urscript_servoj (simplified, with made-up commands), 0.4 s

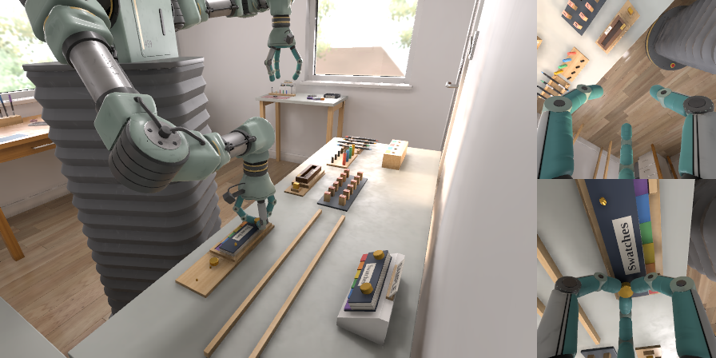R joints 41 34 -79 106 -164 101 105, 372 -144 29, 0 0 -100, -41 91 1, 15, tips 0 -17 131, 13 7 131, -14 6 132. L joints 105 59 -101 123 -116 106 -99, 405 282 354, 0 0 -100, -62 -78 0, 75, tips 0 46 146, 39 -23 146, -39 -23 146. Torso joints 486. Base. Camera 485 -775 460, -12 90 -43, 99 12 -3
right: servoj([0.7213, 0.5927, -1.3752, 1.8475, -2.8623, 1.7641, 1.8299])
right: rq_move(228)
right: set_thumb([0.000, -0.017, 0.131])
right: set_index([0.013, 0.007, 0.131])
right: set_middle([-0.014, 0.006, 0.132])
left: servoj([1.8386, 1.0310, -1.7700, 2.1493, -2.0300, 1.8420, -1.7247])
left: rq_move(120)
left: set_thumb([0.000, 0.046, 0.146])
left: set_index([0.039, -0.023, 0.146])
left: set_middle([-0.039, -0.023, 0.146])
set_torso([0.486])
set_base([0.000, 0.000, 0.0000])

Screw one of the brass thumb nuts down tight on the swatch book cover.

right: servoj([0.7016, 0.5899, -1.3464, 1.8496, -2.8811, 1.7887, 2.7415])
right: rq_move(254)
right: set_thumb([0.000, -0.013, 0.129])
right: set_index([0.007, 0.005, 0.128])
right: set_middle([-0.007, 0.003, 0.128])
left: servoj([1.8406, 1.0313, -1.7693, 2.1500, -2.0290, 1.8437, -1.7249])
left: rq_move(121)
left: set_index([0.040, -0.023, 0.146])
left: set_middle([-0.040, -0.023, 0.146])
set_base([0.000, 0.000, -0.0006])
